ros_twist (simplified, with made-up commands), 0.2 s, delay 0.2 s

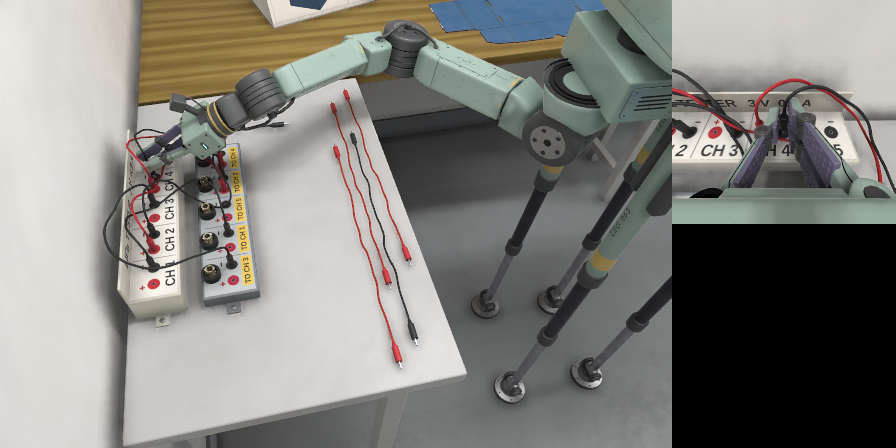R 989 -41 99, 88 7 -47, 8 -100 -1, 10. Base. Camera 728 667 772, -7 -61 -79, -99 12 0

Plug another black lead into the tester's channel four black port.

twist: {linear: {x: 0.000, y: 0.002, z: -0.011}, angular: {x: 0.00, y: 0.00, z: 0.00}}
gripper: {position: 0.005}
cmd_vel: {linear: {x: 0.000, y: 0.000}, angular: {z: 0.00}}
